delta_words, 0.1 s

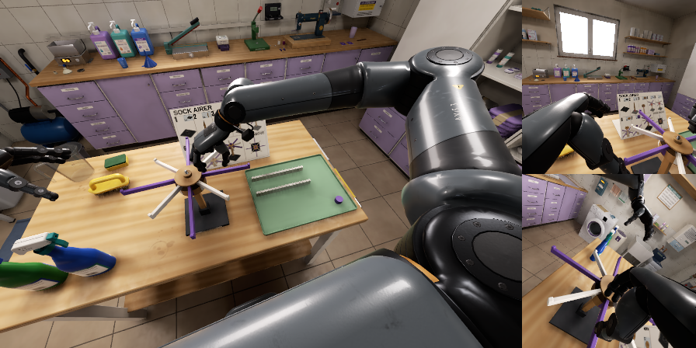R -143 417 368, 0 100 1, -97 0 -23, 46, tips 17 15 124, 26 78 124, 6 78 125, -13 40 67. L -480 337 269, 63 72 30, 27 16 -95, 96, tips 17 13 122, 29 -106 123, 6 -107 125, -18 -107 121. Base. Head -20 52. Camera 716, 0 78 62, 100 0 0

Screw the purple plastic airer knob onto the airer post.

R right 52 down 15 away 5 ccw 1 close 1t500500500i500499500m500500500r500500500 L left 1 B500500500
